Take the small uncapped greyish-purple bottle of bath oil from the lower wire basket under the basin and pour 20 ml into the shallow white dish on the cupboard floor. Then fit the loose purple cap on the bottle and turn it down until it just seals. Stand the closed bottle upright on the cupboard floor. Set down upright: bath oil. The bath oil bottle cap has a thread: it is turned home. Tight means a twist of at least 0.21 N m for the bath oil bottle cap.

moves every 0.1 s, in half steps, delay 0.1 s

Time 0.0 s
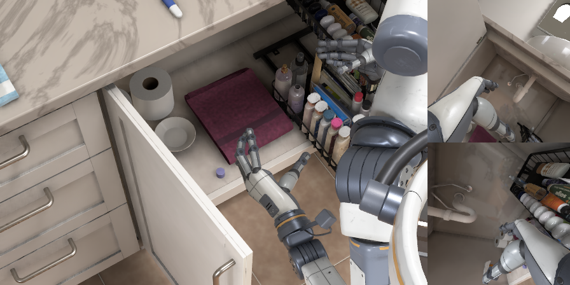C558 R557808497403492478477538589096t515488623i521606624m504606625r487607622l472604602e633749460 L522785426523507597592532476096t515512623i521394624m504394625r487393622l472396602e551757321

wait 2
Ri501500500r500489501l500498501
Ri502500500m501500500r500458494l502476507
Ri502500500m502500500r502437467l506446496
Rm502500500r503449447l507439468
Rr502477457l505462455
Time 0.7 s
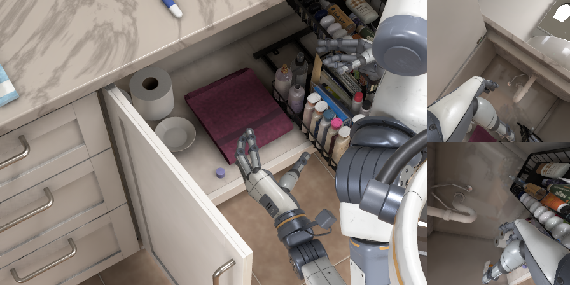C558 R557808497403492478477538589096t515488623i523605624m505606625r488562613l474577609e633749460 L522785426523507597592532476096t515512623i521394624m504394625r487393622l472396602e551757321

Rl501489465
Rl500500486
Rr500500498l501500497
R498500500r500500498l501500498
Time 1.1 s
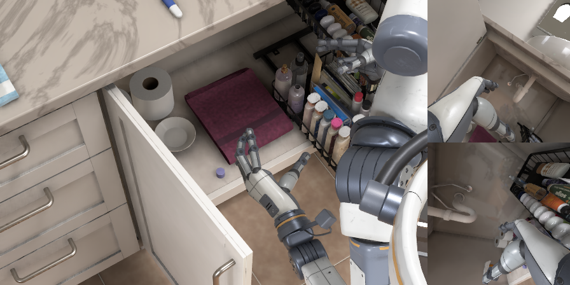C558 R557808497403492478477538589096t515488623i523606624m506606625r490539571l478538563e633749460 L522785426523507597592532476096t515512623i521394624m504394625r487393622l472396602e551757321

R492502499504498496500r500500498
R480504500509496491500r500500498l500500498
R466506499517494486500r500500498
R454506498524492480500l500500499
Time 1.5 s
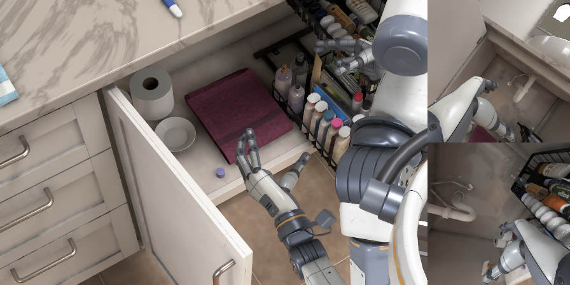C558 R555809497403496476477536590096t515488623i523606624m506606625r490539568l479538561e633749461 L522785426523507597592532476096t515512623i521394624m504394625r487393622l472396602e551757321

R445506495530488473500r500501499l500501499
R441506495537484469500r500501499e493502513
R437504496543482466500e491502517
R437502494547480464500e491504513
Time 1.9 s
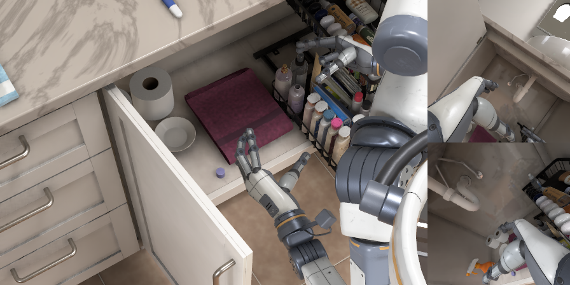C558 R544811496407519470473520594096t515488623i523606624m506606625r490540567l479539560e632750462 L522785426523508597592532476096t515512623i521394624m504394625r487393622l472396602e551757321

R441496493549478462500e491506511
R446490497553476459500
R454486498555474459500
R464482501555474459500
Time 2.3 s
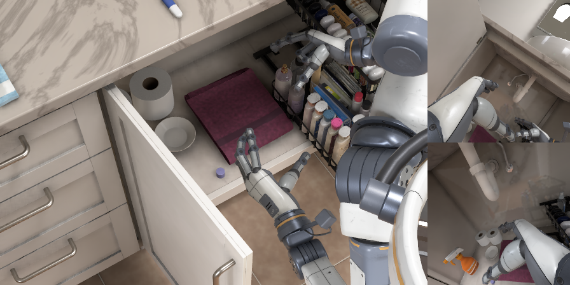C558 R532812494423555469460495591096t515488623i523606624m506606625r490540566l479539560e630752465 L522785426523507597592532476096t515512623i521394624m504394625r487393622l472396602e551757321

R472478504553474461500e489504513
R480476504547476464500e489506507
R486474505543478466500e491506507
R495474507540482470500e493502509
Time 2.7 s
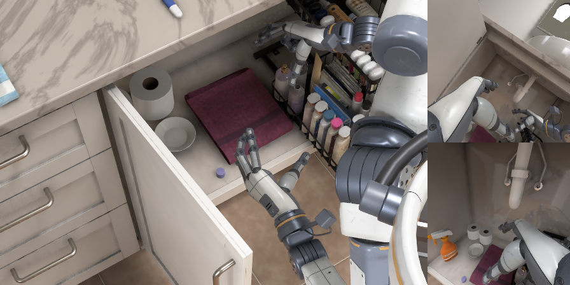C558 R526808496449584483439478576096t515488623i523606624m506606625r490540566l479539560e627752467 L522785426523508597592532476096t515512623i521394624m504394625r487393622l472396602e551757321

R499476508534484475500e495502507
R501480506524488480500e494502505
R500486504517492486500e496502504
R500492502509494493500e498500502
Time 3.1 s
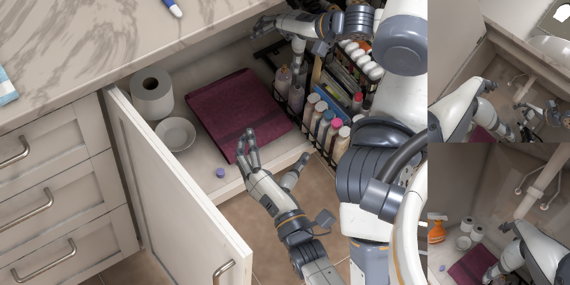C558 R526804498467594501426474562096t515488623i523606624m506606625r490540566l479539560e626753469 L522785426523508597592532476096t515512623i521394624m504394625r487393622l472396602e551757321

hold
hold
R500500500500500500500
hold
hold
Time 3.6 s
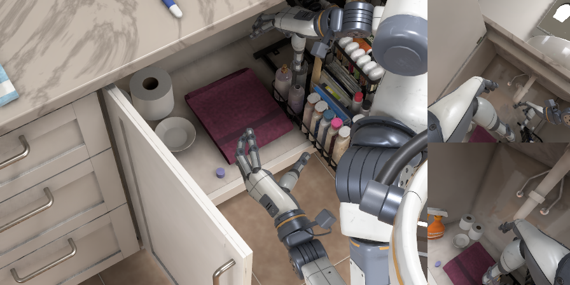C558 R526803498470595504423474558096t515488623i523606624m506606625r490540566l479539560e625753469 L522785426523507597592532476096t515512623i521394624m504394625r487393622l472396602e551757322

R500506500e500506500 L500506500e500506500
R500514500e500516500 L500514500e500516500
R500526500e500526500 L500524500e500526500
R500534500e500534500 L500534500e500534500
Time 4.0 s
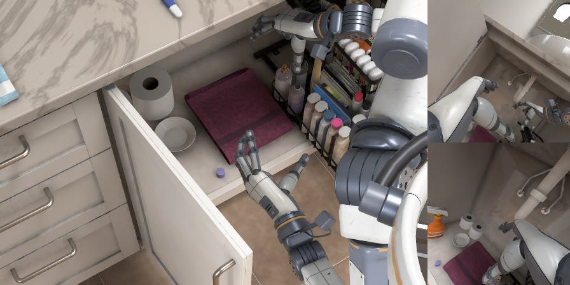C558 R526805498470595504423474558096t515488623i523606624m506606625r490540566l479539560e625755469 L522787426523507597592532476096t515512623i521394624m504394625r487393622l472396602e551758322

R500544500e500540498 L500544500e500542502
R500552500e498546496 L500552500e498546504
R500550500e498544498 L500550500e498544502
R500542500e500542500 L500542500e500542500
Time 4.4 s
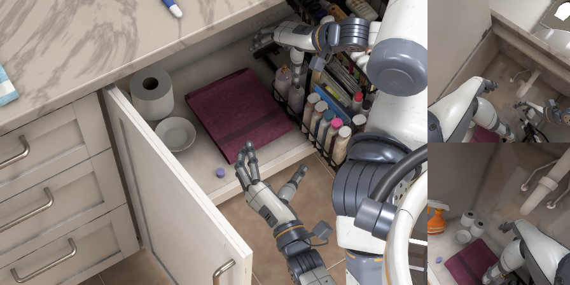C558 R526815498470595504423474558096t515488623i523606624m506606625r490540566l479539560e625763469 L522797426523508597592532476096t515512623i521394624m504394625r487393622l472396602e551767322

R500540500e500542500 L500540500e500542500
R500540500e500542500 L500540500e500542500
R500542500e500542500 L500542500e500542500
R500542500e500542500 L500544500e500542500
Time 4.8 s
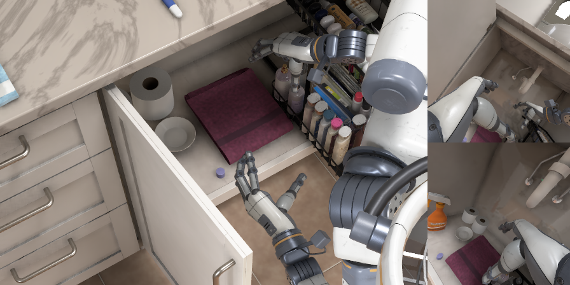C558 R526824498470595504423474558096t515488623i523606624m506606625r490540566l479539560e625772469 L522806426523507597592532476096t515512623i521394624m504394625r487393622l472396602e551776322

R500540500e500540500 L500540500e500542500
R500540500e500540500 L500540500e500540500
R500540500e500540500 L500540500e500540500
R500542500e500540500 L500542500e500542500
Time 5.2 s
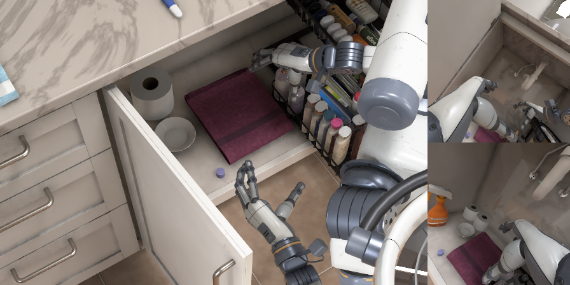C558 R526833498470595504423474558096t515488623i523606624m506606625r490540566l479539560e625781469 L522815426523508597592532476096t515512623i521394624m504394625r487393622l472396602e551785322

R500538500e500540502 L500538500e500540498
R500542500e500542500 L500542500e500542500
R500542500e500542500 L500542500e500542500
R500540500e500540500 L500538500e500540500
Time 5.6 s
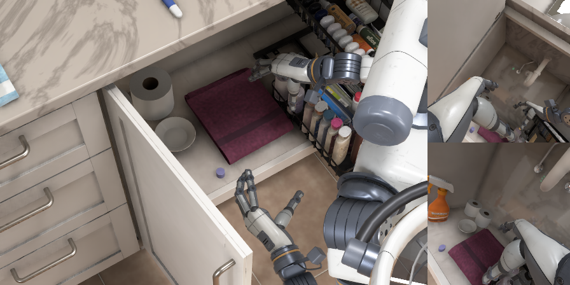C558 R526842498470595504423474558096t515488623i523606624m506606625r490540566l479539560e625790469 L522824426523508597592532476096t515512623i521394624m504394625r487393622l472396602e551794322

R500538500e500540500 L500538500e500540500
R500540500e500542500 L500542500e500542500
R500542500e500542500 L500542500e500542500
R500540500e500540500 L500540500e500540500
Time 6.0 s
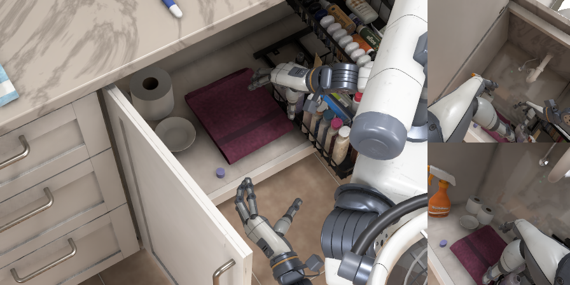C558 R526851498470595504423474558096t515488623i523606624m506606625r490540566l479539560e625799469 L522833426523507597592532476096t515512623i521394624m504394625r487393622l472396602e551803322

R500534500e502538502 L500534500e502538498
R500524500e503532506 L500524500e501532494
R502514500e502520504 L500514500e502520496
Re500506500
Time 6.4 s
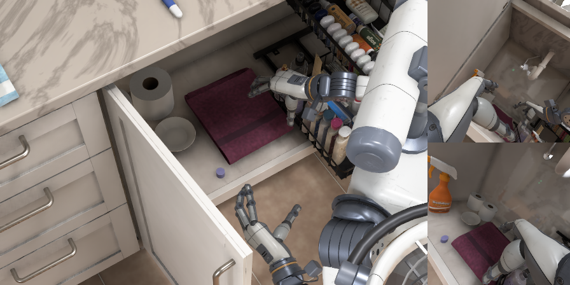C558 R526857498470595504423473558096t515488623i523606624m506606625r490540566l479539560e625807469 L522839426523507597592532476096t515512623i521394624m504394625r487393622l472396602e551811322

hold
hold
hold
hold
R500502500504502496500t500510501i500486501m500489500
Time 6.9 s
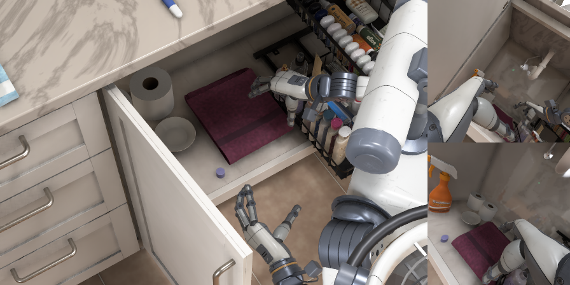C558 R526858498470595504423474558096t515488623i523606624m506606625r490540566l479539560e626808469 L522840426523507597592532476096t515512623i521394624m504394625r487393622l472396602e551812322

R500502502507504491500t500512501i500485501m500488500
R500504504513504485500t500513501i501487500m500488500
R503506506516506476500t500512500i501489500m500488500
R503508506520508474500t500513500i500488500m500488500
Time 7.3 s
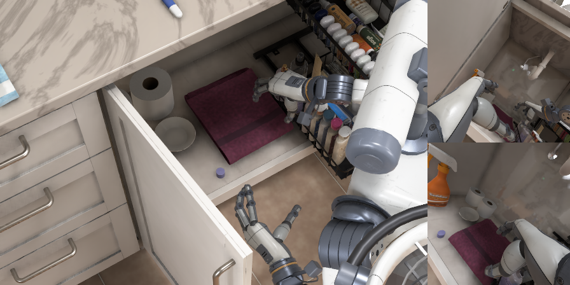C558 R527858499479597511422476559075t515501624i524589625m506593625r490540566l479539560e623810467 L522840426523507597592532476096t515512623i521394624m504394625r487393622l472396602e551812322

R503508506522508472500t500512500i500494500m500488500
R503508508522508472500t500504500i500495500m500495500
R505508508522510472500t500503500i500497500m500495500
R505510506522510472500t500503500e459522494
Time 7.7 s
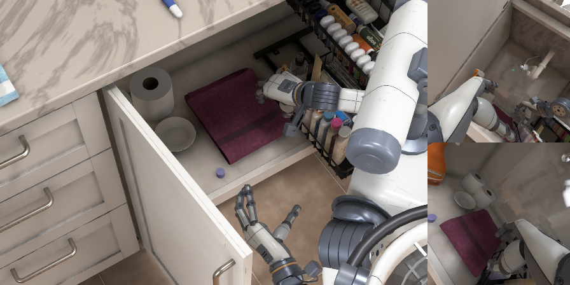C558 R528860501500596527422483560053t515512624i524580625m506581625r490540566l479539560e616816465 L522840426523507597592532476096t515512623i521394624m504394625r487393622l472396602e551812322

R503510508521508470500t500504500i500498500r500500499l500500499
R503510508521508470500t501516498i499492499m500492498r500500497l500500498
R503510508522508472500t500504500i500498500m500497500r500500499l501500500
R503510508520508472500t500497500i500502500m500501500r500500501
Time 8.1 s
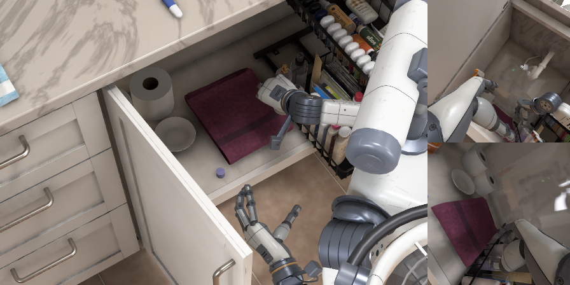C558 R530862503523588541423490563037t516522624i523574625m506575624r490540565l478539559e607820463 L522840426523507597592532476096t515512623i521394624m504394625r487393622l472396602e551812322

R503510508522508472500l500500501
R503512508522508472500
R505512506522508472500
R505510508520508474500
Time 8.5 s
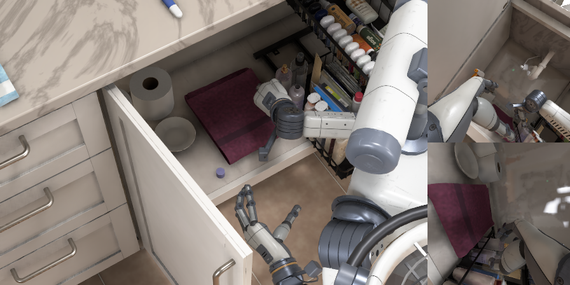C558 R532863506543573552426496567047t515516624i524578625m506578625r490540566l478539560e598823462 L522840426523508597592532476096t515512623i521394624m504394625r487393622l472396602e551812322

R503510508518508476500
R501508506514506481500
R500504502509504487500
hold
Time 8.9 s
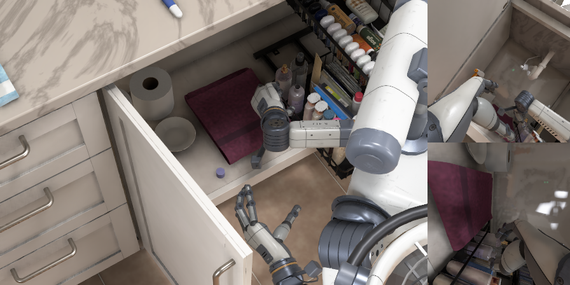C558 R533864507557558558429499570047t515516624i524578625m506578625r490540566l478539560e590825460 L522840426523508597592532476096t515512623i521394624m504394625r487393622l472396602e551812322

R500502500
hold
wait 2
R505504506
R509510511
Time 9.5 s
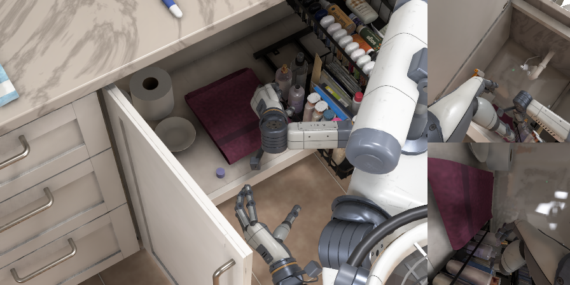C558 R533865507558557558429500570047t515516624i524578625m506578625r490540566l478539560e589825460 L522840426523507597592532476096t515512623i521394624m504394625r487393622l472396602e551812322

R516518519
R520524524
R525528528
R527530530
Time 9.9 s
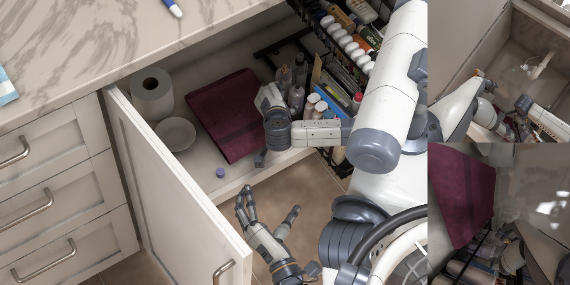C558 R536868511558557558429500570047t515516624i524578625m506578625r490540566l478539560e591824462 L522840426523507597592532476096t515512623i521394624m504394625r487393622l472396602e551812322

R525528528
R522524526
R520520520
R515516515
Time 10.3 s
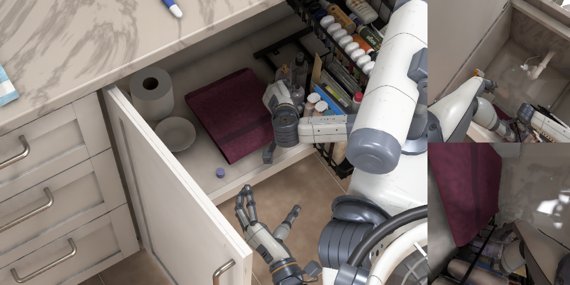C558 R541874517558557558429500570047t515516624i524578625m506578625r490540566l478539560e595823464 L522840426523507597592532476096t515512623i521394624m504394625r487393622l472396602e551812322

R511510511
R507506507
hold
Rm501503501
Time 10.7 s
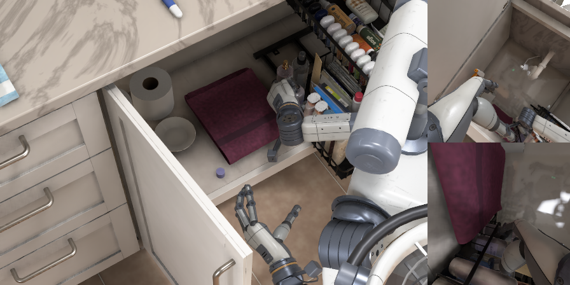C558 R544876519557557558429500570046t515516624i524578625m506576625r490540566l478539560e596823465 L522840426523507597592532476096t515512623i521394624m504394625r487393622l472396602e551812322

R500500502
Rm501504501
hold
Rt500505500i500495500m500496500
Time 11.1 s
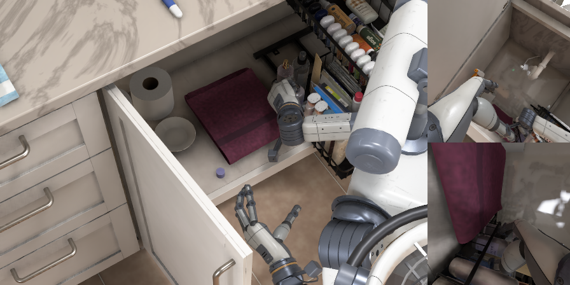C558 R544877519557557558429500570046t515516624i524578625m507576625r490540566l478539560e596823465 L522840426523507597592532476096t515512623i521394624m504394625r487393622l472396602e551812322

hold
Rt500505500i500495500m499495500
Rt500504500i500495500m499495500
Rt500504500i501500500m500495500
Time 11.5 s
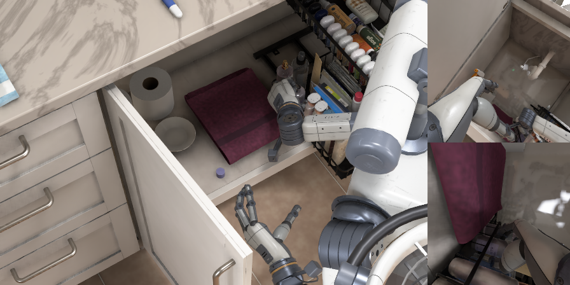C558 R544877520557557558429500570038t515520624i524573625m507572625r490540566l478539560e596823465 L522840426523507597592532476096t515512623i521394624m504394625r487393622l472396602e551812322

Rt500499500i500501500m500495500
Rt500507499i499496499m500498499r500500499
Rt501517496i499491498m500493497r500500497l501500497
Rt502527492i499487497m499490495
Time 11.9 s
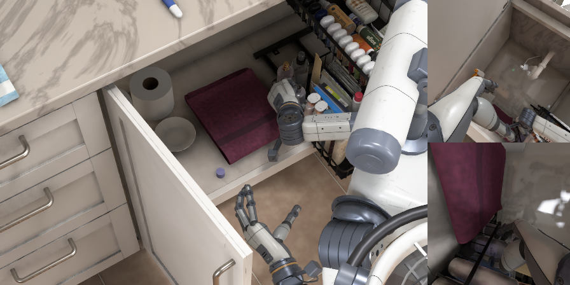C558 R544877520558557558429500570036t515519625i524572625m506569626r490540566l478539560e596823465 L522840426523507597592532476096t515512623i521394624m504394625r487393622l472396602e551812322

Rt502526493m499489496r500500497
Rt502525493i498486497m499488496r500500497l501500498
Rm500488496l501501498
Rr500500497l500500498
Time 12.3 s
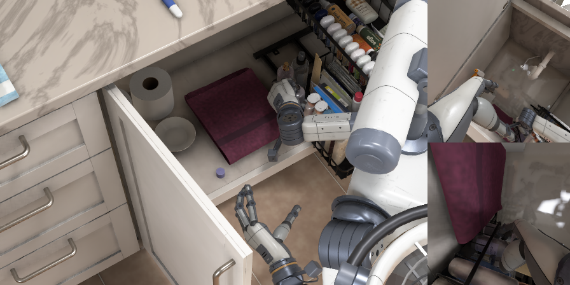C558 R544877519558558558429500570033t515523624i524571625m506569625r490540562l479539556e596823465 L522840426523507597592532476096t515512623i521394624m504394625r487393622l472396602e551812322

Rr500500497l500500498
hold
Rr500501497l500501498
hold
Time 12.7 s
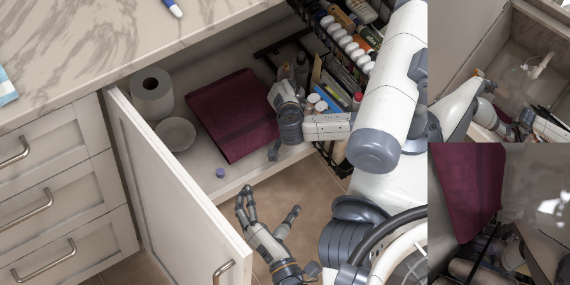C558 R544877520558558558429500570033t515522624i523571625m506569625r490540558l479540553e596823465 L522840426523507597592532476096t515512623i521394624m504394625r487393622l472396602e551812322

hold
Rr500501499l500501499
R500496500 L496502500t500489501i500511501m500512500r500512500l500509505
R500486500 L490506503498498498500
R500470500r499502499l500501499 L480510506495496492500t500486501i500513500m500512500r500511500l501509504
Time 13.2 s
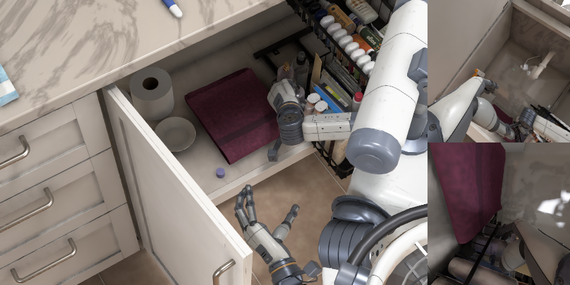C558 R544876519558558558429500570033t515522624i523571625m506569625r490541557l478541552e596823465 L522840426523508597592532476090t515506624i521401626m504400625r488400622l472400605e551812322

R498454500 L469516509491492489500t500497500i500499500m500501500r500506500
R494444497e507494511 L457522512489490487500t500487501i500506501m500504500r500507500l500505502
R485442489e499496510 L451524514487490487500t500496500i500505500m500505500r500504500
R468448481 L449526515487490487500i500503500m500505500r500503500l500503501
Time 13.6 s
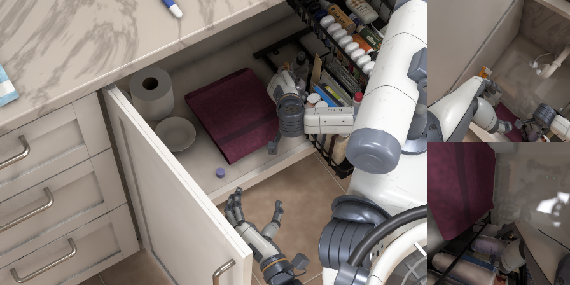C558 R543866519557558558429500570033t515522624i523571625m506569625r490543556l478542551e598822466 L514844429518513598595522479071t515494625i521409626m504408625r488410622l472408608e551814324

R449456470 L451530514487488485500t500501499i500502499m500504500
R435464464498500502500 L457532514489488487500t500488500i500505500m500503500
R428472462495500507500 L463536511489490489500t501472496i500514499m500507499
R429482468491502515500 L467542509491492489500t500503500i500499500m500500499
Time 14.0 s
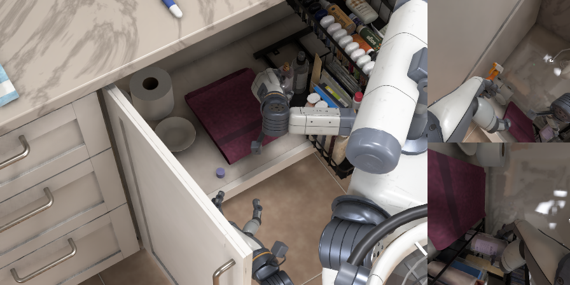C558 R531857512557559558429500570033t515522624i523571625m506569625r490543556l478542551e590823465 L504851432512520597598511485058t515487625i521415626m504413625r488412622l472410609e550817329

R431490474486502523500 L471548509491494489500i500495500m500498500
R436496480483502530500e462498499 L477550508491494491500
R436496484481502532500e469494513 L481548508493494493500i500498500
R436498484481502532500e471492517 L484540505493494495500
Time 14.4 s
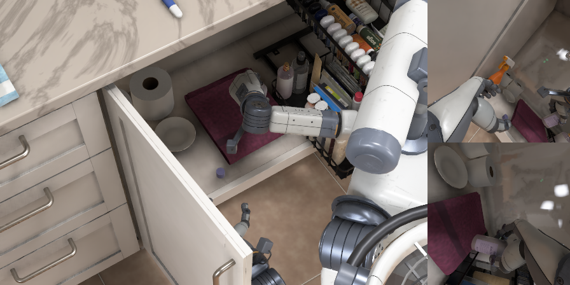C558 R516856507546574549431495572033t515522624i523571625m506569625r490543556l478542551e579824462 L498862434509525596599503490065t515493625i521413625m504413625r488412622l472410609e547820334

R438498483479504532500e473492516 L488528503496496496500
R438498483479504532500e475492516 L492516501
R438500483481502532500e477490516
R436504484481502532500e478492506
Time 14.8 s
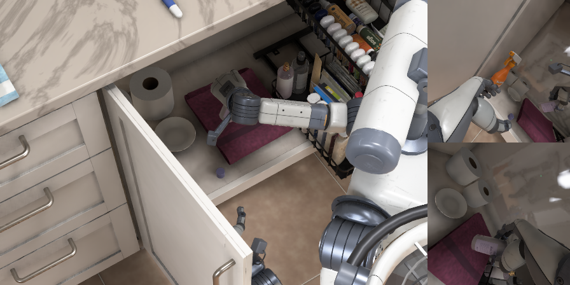C558 R502856503527589536434490575033t515522624i523571625m506569625r490543556l478542551e573822466 L495867434508527596600500492066t515494625i521413625m504413625r488412622l472410609e546822338

R434512486481502532500e477492508
R434520486481502530500e477492508
R433530488483504530500e473488512
R429540486484502527500e469486509
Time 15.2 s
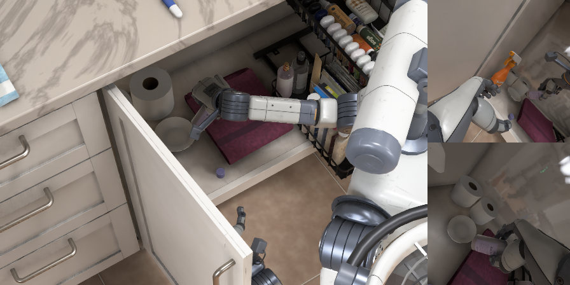C558 R487860499507597522439486578033t515522624i523571625m506569625r490543556l478542551e568820468 L495867434508527596600501492066t515494625i521413625m504413625r488412622l472410609e546822338

R429550490484502525500e463484509
R429554490484502525500e456484500
R431556492486502525500t502526493i499486497m500487496
R441548491490502521500
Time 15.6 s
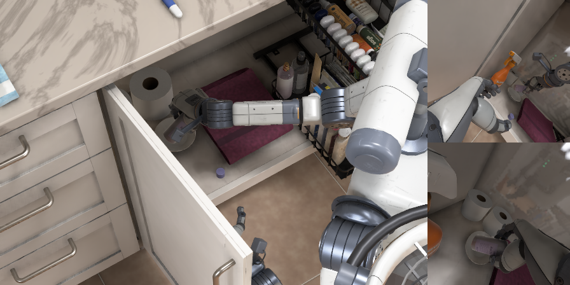C558 R470871497488599511443484581032t515522624i523571625m506569625r490543556l478542551e559817469 L495867434508527596600501492066t515494625i521413625m504413625r488412622l472410609e546822338

R459534494491500513500
R478518496495500507500
R492508499
R498502500500500502500t502527492i498485496
